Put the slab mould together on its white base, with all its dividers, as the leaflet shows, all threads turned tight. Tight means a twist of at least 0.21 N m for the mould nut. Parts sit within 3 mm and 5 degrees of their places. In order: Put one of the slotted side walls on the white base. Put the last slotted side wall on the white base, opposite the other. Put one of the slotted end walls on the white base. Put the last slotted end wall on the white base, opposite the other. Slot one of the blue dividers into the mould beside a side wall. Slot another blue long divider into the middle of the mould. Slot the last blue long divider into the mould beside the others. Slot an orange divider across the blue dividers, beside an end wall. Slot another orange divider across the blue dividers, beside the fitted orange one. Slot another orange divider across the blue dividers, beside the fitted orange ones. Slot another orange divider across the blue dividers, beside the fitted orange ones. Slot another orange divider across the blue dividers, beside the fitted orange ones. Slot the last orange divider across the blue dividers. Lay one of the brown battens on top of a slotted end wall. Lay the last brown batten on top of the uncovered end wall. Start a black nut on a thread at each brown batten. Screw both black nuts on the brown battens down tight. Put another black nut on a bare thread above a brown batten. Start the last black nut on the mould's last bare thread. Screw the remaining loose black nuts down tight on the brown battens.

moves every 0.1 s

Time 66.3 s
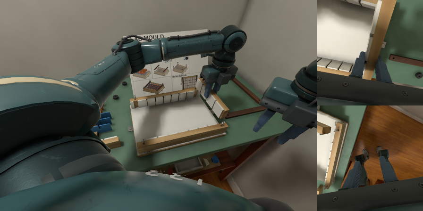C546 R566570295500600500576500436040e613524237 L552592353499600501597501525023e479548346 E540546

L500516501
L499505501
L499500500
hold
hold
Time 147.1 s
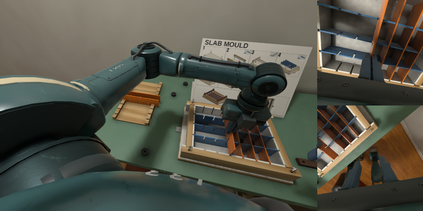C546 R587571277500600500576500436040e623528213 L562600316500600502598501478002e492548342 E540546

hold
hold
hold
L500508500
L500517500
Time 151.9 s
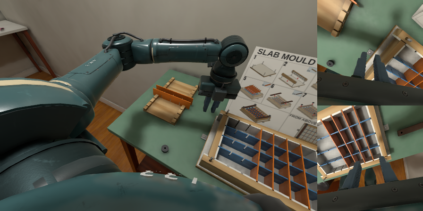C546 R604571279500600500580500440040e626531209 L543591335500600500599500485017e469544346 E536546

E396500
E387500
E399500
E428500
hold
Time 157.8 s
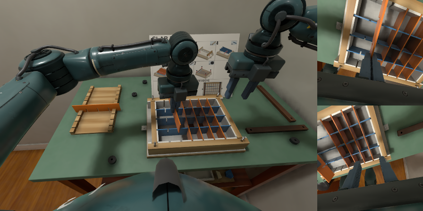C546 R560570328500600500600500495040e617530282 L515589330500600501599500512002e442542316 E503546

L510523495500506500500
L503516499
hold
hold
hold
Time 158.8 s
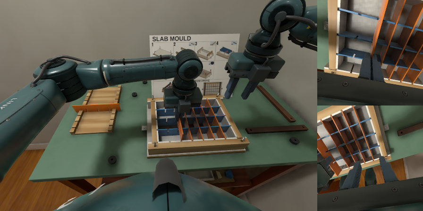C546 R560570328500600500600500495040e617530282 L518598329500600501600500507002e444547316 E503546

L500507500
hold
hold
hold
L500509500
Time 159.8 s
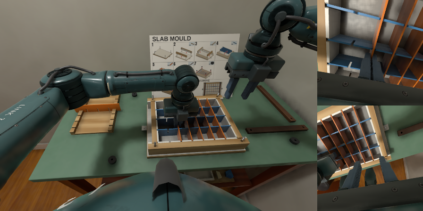C546 R560570328500600500600500495040e617530282 L518609329499600501600500507002e444553315 E503546

hold
hold
L500502500500500500515
hold
hold
hold
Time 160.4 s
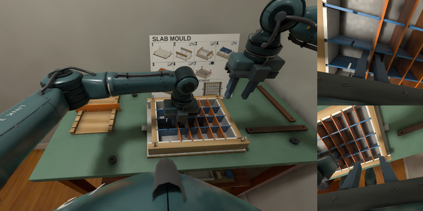C546 R560570328500600500600500495040e617530282 L518609329500600501600500507017e444553315 E503546

hold
hold
L499490500
L497473501500498500500
L484469506500491500500
L463481513500480500500
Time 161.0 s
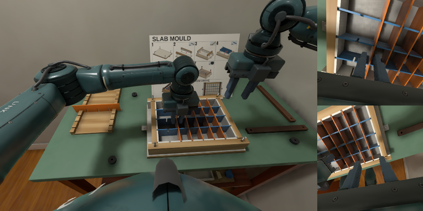C546 R560570328500600500600500495040e617530283 L515600330500600501599500513017e441549316 E503546

L448494518500472500500e454495496
L443499520499469500500
L443500520499468500500
L444501519500469500500
L444501519500469501500
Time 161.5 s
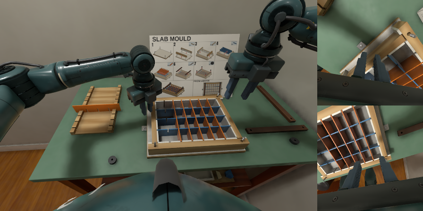C546 R560570328500600500600500495040e617530282 L486599340500600501577499564017e416549311 E503546

L443501519500469501500
L443502519500469500500e465497482
L443501519500468500500e467495481
L443500520500468501500
L444501520500469501500
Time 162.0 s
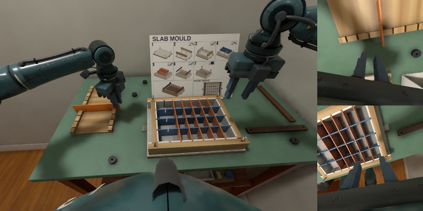C546 R560570328500600500600500495040e617530282 L455599350500600500527499596017e398547301 E503546

L450502517500473500500
L459501513500478500500
L475500508500486500500
L489500504500494501500
hold
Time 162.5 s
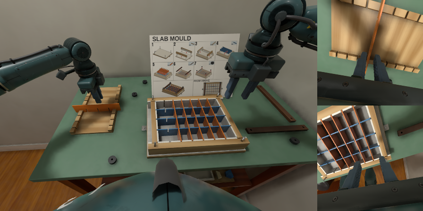C546 R560570328500600500600500495040e617530282 L436599356500600500493500600017e391548296 E503546

hold
L501500500500500500500
L501506500
L501517501
L500525501
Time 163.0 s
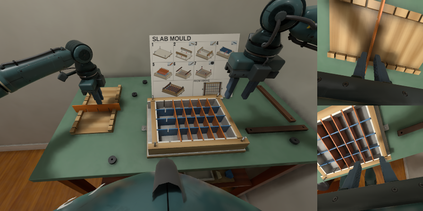C546 R560570328500600500600500495040e617530282 L437603356500600500493500600017e392549296 E503546

L500526500
L500519500
L500508500
hold
hold
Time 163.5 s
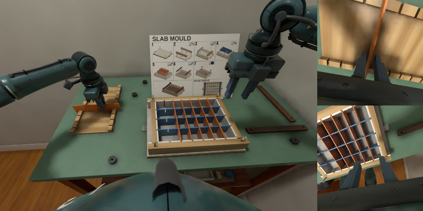C546 R560570328500600500600500495040e617530282 L437611356500600500493500600017e392552296 E503546

L500500500501500500483
hold
L499500500500500500500
hold
L500500500
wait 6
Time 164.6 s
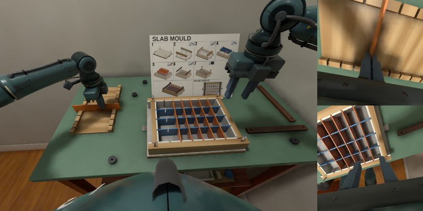C546 R560570328500600500600500495040e617530282 L437611356500600501493499600002e392552296 E503546

L501500500
hold
hold
hold
L500482500e499490501
L500462500e498481502
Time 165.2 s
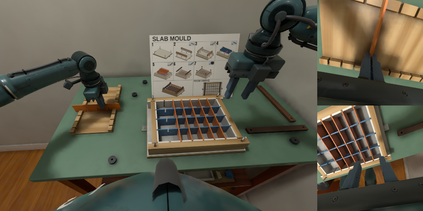C546 R560570328500600500600500495040e617530282 L437608356500600501493499600002e392551296 E503546

L503448500500502500500
L510447496500506500500
L528461489500518500500
L545481482499529500500
L555494478499534500500
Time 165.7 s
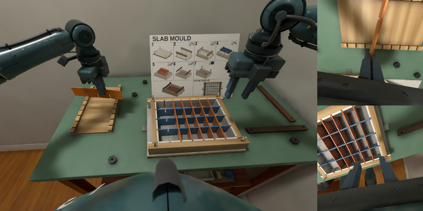C546 R560570328500600500600500495040e617530283 L448586352500600501518499598002e395543300 E503546

L557498477500535500500
L556500477500535500500e526498517
L557501477500536500500
L557500477500536500500
L557500477500535499500
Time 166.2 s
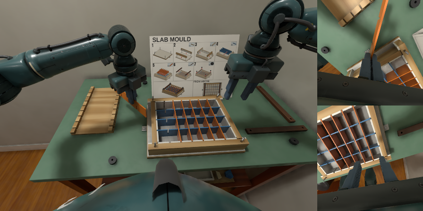C546 R560571328500600500600500495040e617531282 L479587339499600501575500566002e411543309 E503546

L556499478500534499500
L554501478500534500500
L548506480500530500500
L539512484500524499500e532502506
L524519490500515499500
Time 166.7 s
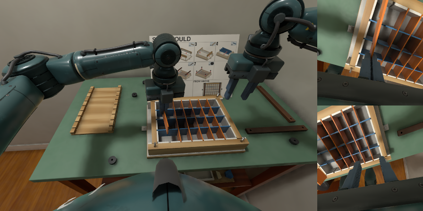C546 R560570328500600500600500495040e617530282 L506589329499600501599501513002e433544316 E503546

L510522496500507500500
L503516499
hold
hold
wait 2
L499501500
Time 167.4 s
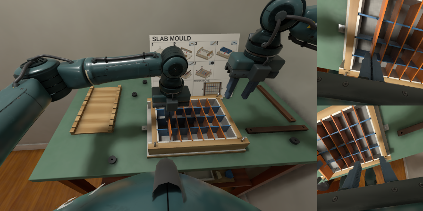C546 R560570328500600500600500495040e617530282 L509595328499600501600501507002e435546316 E503546

L499503499500500499500
L500505499
L500506500
L500507500
L500507500
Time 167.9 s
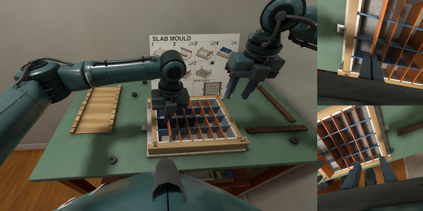C546 R560570328500600500600500495040e617530282 L508598327500600501600500507002e434548315 E503546

L500504500
hold
L500500500
hold
L500501500
L500508500
L500516500
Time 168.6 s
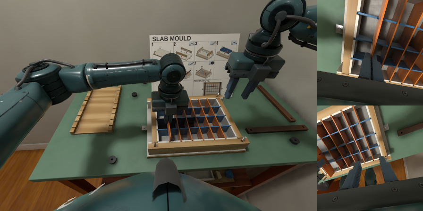C546 R560570328500600500600500495040e617530282 L508600327500600501600500507002e434549315 E503546

L500519500
L500518500
L500513500
L500508500
hold
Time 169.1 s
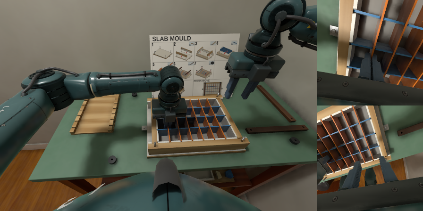C546 R560570328500600500600500495040e617530282 L508608328500600501600500507002e434553315 E503546

L500501500
hold
hold
L500501500500500500515
hold
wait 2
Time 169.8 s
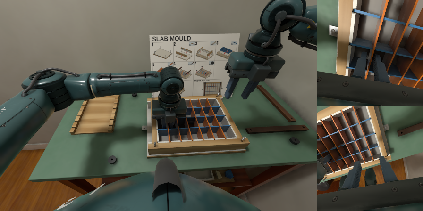C546 R560570328500600500600500495040e617530282 L508609327500600501600500507017e434554315 E503546

R506502502499506500500 L499491500
R518506506497518500500 L498474500500499500500
R529510510495529501500 L487468498500491500500
R534512512495535502500 L469475493499478501500
R536513513495538503500 L455483489499469501500e456493491
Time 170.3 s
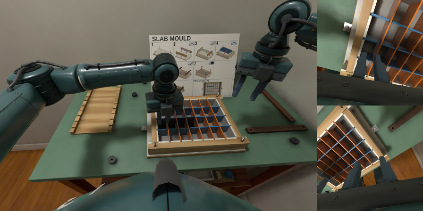C546 R570574332497600494591500458040e620532279 L502598326500600501597500523017e428549314 E503546

R536513514495538503500 L450489488500466500500e452492487
R537512514495538504500 L450491488500465500500e450496482
R537513515496539505500 L449492487499464500500e452498478
R537513515497539505500 L449492487499464500500
R536513515498538505500 L450493488499465501500
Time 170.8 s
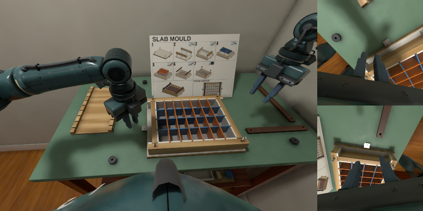C546 R591581340483598492539500408040e624536273 L475593319501600501563499577017e401547304 E503546

R536512517499538505500 L456493489499469501500
R537513517500539506500 L464494491499476501500
R538513518501539506500 L477497494499484500500
R538513518502538506500 L490499498500493500500
R538513518503538505500
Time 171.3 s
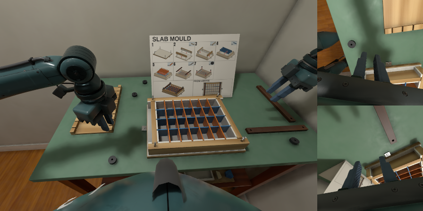C546 R611588349471595509468500405040e627540269 L459590315501600500529500596017e388546293 E503546

R539513518503538505500e504502492
R540512519504539505500
R540512519505539504500
R541512518506539503500
R541512518506538502500
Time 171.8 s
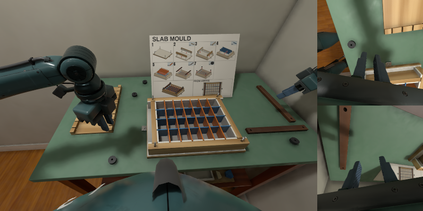C546 R633595359479591536413500451040e628542266 L459590315500600500530500595017e388546293 E503546

R537511516506534501500
R530509513505528501500
R520506508503518500500
R509503503501508500500
hold
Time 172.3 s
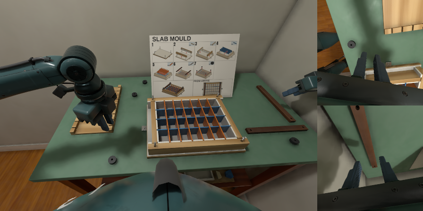C546 R646599365496588548400500492040e628544267 L459590315500600500530500595017e388545293 E503546

hold
hold
hold
R500514501
R500528501
R499536500
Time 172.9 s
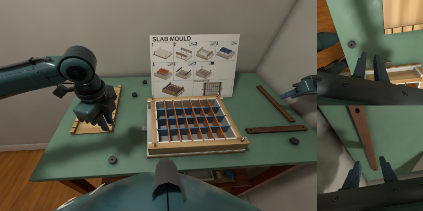C546 R647604365496588548400500492040e627546268 L459590315500600500530500595017e388546293 E503546

R499534500
R500529499
R500523500
R500512500
hold
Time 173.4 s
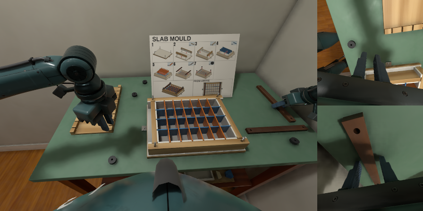C546 R646618365496588548400499492040e625551270 L459590315500600500530500595017e388546293 E503546

hold
R500500500500500499460
hold
hold
hold
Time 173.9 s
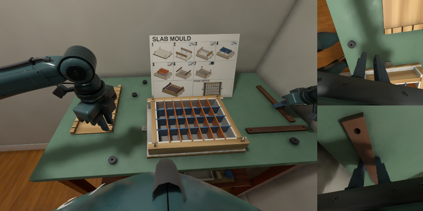C546 R646618365497588548400500492023e625551269 L459590315500600500530500595017e388546293 E503546

hold
R500500500
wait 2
R500481500
R500460500
R498446499e507477489
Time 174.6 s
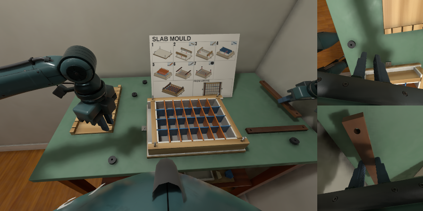C546 R646607365497588548400500492023e627548268 L459590315500600500530500595017e388546293 E503546

R492445498e507476490
R474459493
R454477488
R442491485
R439498484500500501500
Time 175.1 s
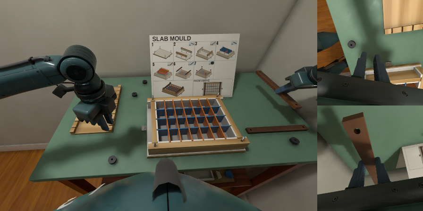C546 R626591359497588548400501492023e631540259 L459590315500600500530500595017e388545293 E503546

R439501484
R438501484
R439501483
R439500484
R439500484
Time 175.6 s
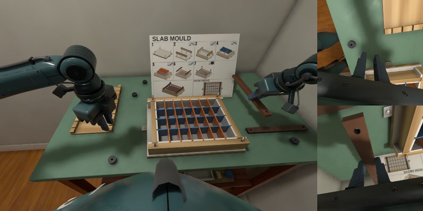C546 R593591351497588548400501492023e631540258 L459590315500600500530500595017e388545293 E503546

R439501484e494497519
R440500484
R440500484
R439501484
R440500484500501500500
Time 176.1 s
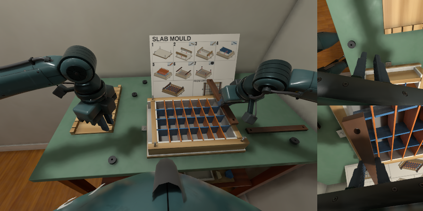C546 R560592342497588548400500493023e625540272 L459590315500600500530500595017e388545293 E503546

R440499484e473497541
R440500484
R440500484
R439501484
R440500484e451500538
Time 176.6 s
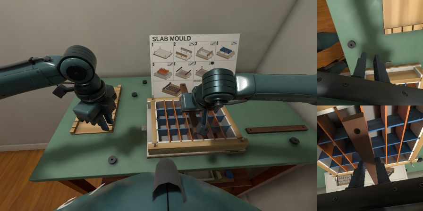C546 R527592333497588548400500493023e605540295 L459590315500600500530500595017e388545293 E503546

R441500484e445498534
R440500484
R443501485
R455505488
R470509492
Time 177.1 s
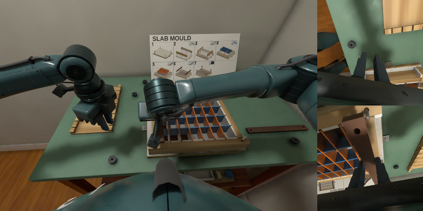C546 R499593326497588548400500493023e576541309 L459590315500600500530500595017e388545293 E503546

R486508496
hold
hold
hold
R500501501
